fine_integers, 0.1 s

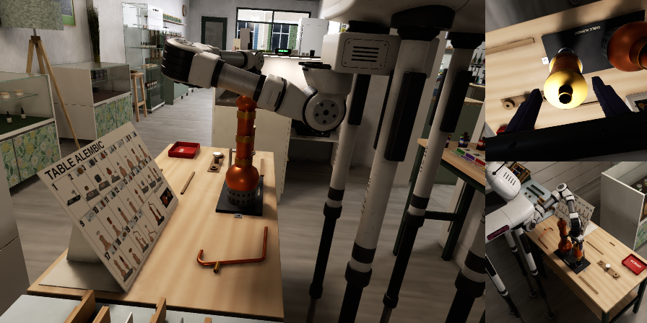R 429 -318 237, 0 0 -100, 0 100 0, 73. Base. Camera 387 799 511, 4 -94 -35, -100 -7 6
42926,-31791,23679,51,31405,-10,7326,0,0,0

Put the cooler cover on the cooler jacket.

42934,-31797,23633,48,31396,-16,7615,-9,-14,-1
